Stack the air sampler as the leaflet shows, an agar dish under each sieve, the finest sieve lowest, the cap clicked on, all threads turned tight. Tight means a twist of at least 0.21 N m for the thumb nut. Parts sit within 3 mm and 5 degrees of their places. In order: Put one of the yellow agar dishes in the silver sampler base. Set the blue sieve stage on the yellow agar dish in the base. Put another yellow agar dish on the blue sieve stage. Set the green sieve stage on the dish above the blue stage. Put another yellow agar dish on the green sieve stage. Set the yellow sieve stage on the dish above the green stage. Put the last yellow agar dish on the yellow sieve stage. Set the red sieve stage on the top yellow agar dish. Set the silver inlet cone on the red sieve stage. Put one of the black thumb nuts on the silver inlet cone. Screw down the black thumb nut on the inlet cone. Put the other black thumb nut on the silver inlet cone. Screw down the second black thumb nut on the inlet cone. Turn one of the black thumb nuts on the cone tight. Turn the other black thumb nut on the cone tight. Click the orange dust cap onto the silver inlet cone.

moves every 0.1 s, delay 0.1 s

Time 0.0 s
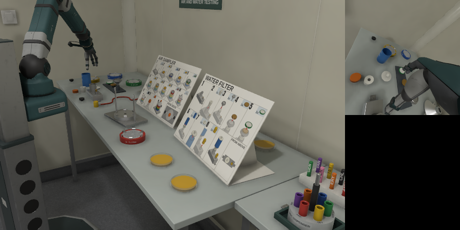C521 R375599716499600500514500599096t515488623i521606624m504606625e365500612

hold
R509495497500503501500
R523487492501507502500
R535480487501510503500
R541477484501512503500
R544475484502513503500
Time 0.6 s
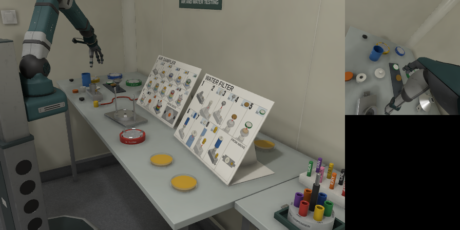C521 R387592711496600502528499596096t515488623i521606624m504606625e368497606

R545475484502514503500
R545475483502514503500
R546475484502514503500
R546475484502514503500
R546475484502513503500
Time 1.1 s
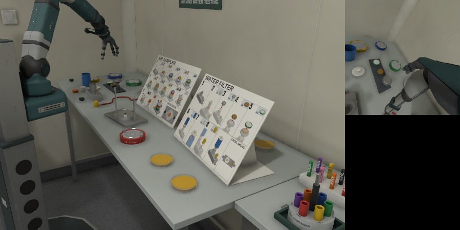C521 R410578703491599508551498586096t515488623i521606624m504606625e373492597

R546474484502513503500
R546475483502513503500
R546475483502513503500
R546475483502513502500
R546476484503513502500
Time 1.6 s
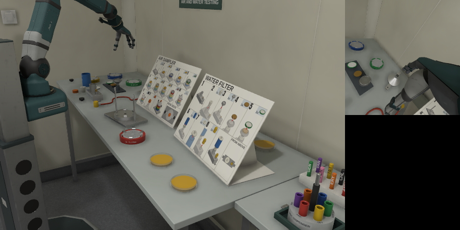C521 R433565695488598515571498571096t515488623i521606624m504606625e377491592

R546476484503513502500
R546476483503513503500
R547476482503513502500
R547477482503513502500
R546477482503513502500
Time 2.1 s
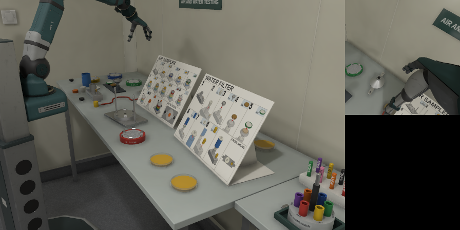C521 R457552687488597523586498551096t515488623i521606624m504606625e383492590

R545478482503513502500
R546478482504512502500
R545479481504512501500
R545479481504512501500
R541481481503511502500
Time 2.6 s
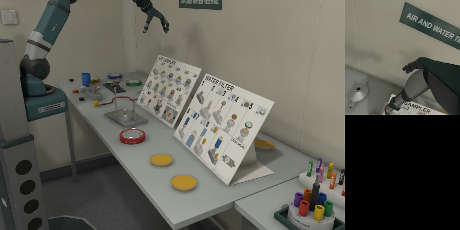C521 R480540678491594532595499530096t515488623i521606624m504606625e392496591

R537483483503509501500
R532486485502508501500
R526488488502507501500
R517493492
R507497496
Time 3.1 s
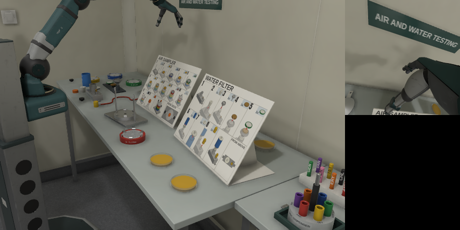C521 R496533672493593536598501517096t515488623i521606624m504606625e401502592

hold
hold
hold
hold
hold
B499500501
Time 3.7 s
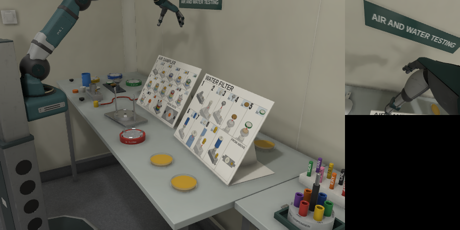C521 R496533671493593536598500517096t515488623i521606624m504606625e401502592

B492500506
B480500516
B466499527
R497497498 B454498537
B445498543
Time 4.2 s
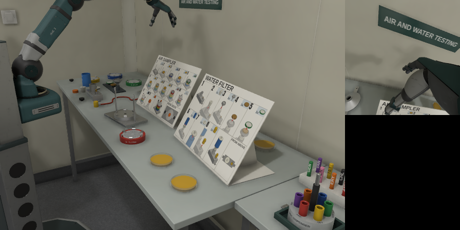C521 R478533673490593536597500525096t515488623i521606624m504606625e389502586

B440498546
R500500499 B437497549
R499500500 B438497550
B442497545
B449498539
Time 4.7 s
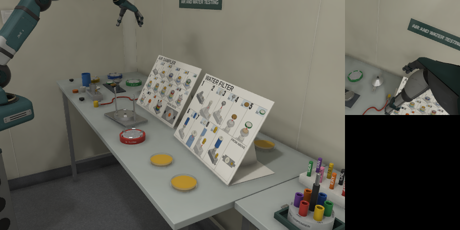C521 R434533668484593534591500542096t515488623i521606624m504606625e362502568

B460499530
R502501501 B472499521
B486500511
R502501501500501500500
hold
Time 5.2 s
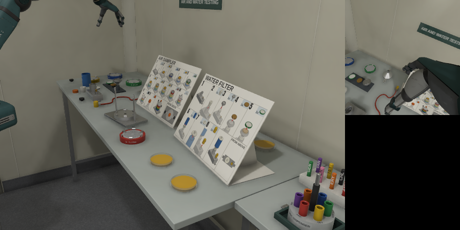C521 R418533663482593533588500547096t515488623i521606624m504606625e353502558

R500501501500500500500
hold
hold
hold
hold
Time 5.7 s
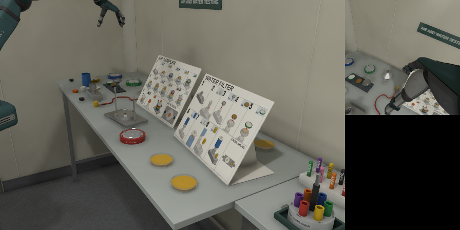C521 R418533664482593533588500547096t515488623i521606624m504606625e353502558

hold
R507506485501503500500
R515512469501506500500
R520515457502508501500
R522517454502509501500
